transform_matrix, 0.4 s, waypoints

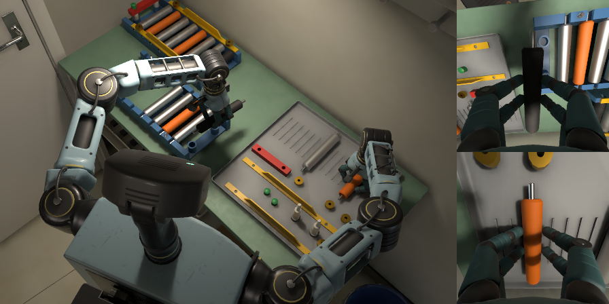R 594 -327 29, 0 0 -100, 36 93 0, 27, tips 19 -22 131, 19 22 131, -19 22 130, -19 -22 131. L 564 124 156, 0 0 -100, 48 88 0, 22, tips 19 18 130, 19 -20 130, -19 -20 130, -19 18 130. Base. Camera -170 -220 1264, 49 20 -85, 39 -92 0
right matrix: -0.932 0.362 -0.002 0.594 0.362 0.932 0.001 -0.327 0.002 0.000 -1.000 0.029; gripper: 0.027; thumb: 0.019 -0.022 0.131; index: 0.019 0.022 0.131; middle: -0.019 0.022 0.130; ring: -0.019 -0.022 0.131
left matrix: -0.876 0.483 0.000 0.564 0.483 0.876 -0.001 0.124 0.000 -0.001 -1.000 0.156; gripper: 0.022; thumb: 0.019 0.018 0.130; index: 0.019 -0.020 0.130; middle: -0.019 -0.020 0.130; ring: -0.019 0.018 0.130
base: 0.000 0.000 0.000

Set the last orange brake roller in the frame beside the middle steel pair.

right matrix: -0.932 0.362 -0.001 0.594 0.362 0.932 0.001 -0.327 0.001 0.001 -1.000 0.025; gripper: 0.010; thumb: 0.019 -0.009 0.127; index: 0.019 0.003 0.125; middle: -0.019 0.005 0.125; ring: -0.019 -0.004 0.125
left matrix: -0.876 0.483 0.000 0.564 0.483 0.876 -0.001 0.124 -0.001 0.000 -1.000 0.157; gripper: 0.007; thumb: 0.019 -0.009 0.117; index: 0.019 0.022 0.102; middle: -0.019 0.022 0.102; ring: -0.019 -0.022 0.104
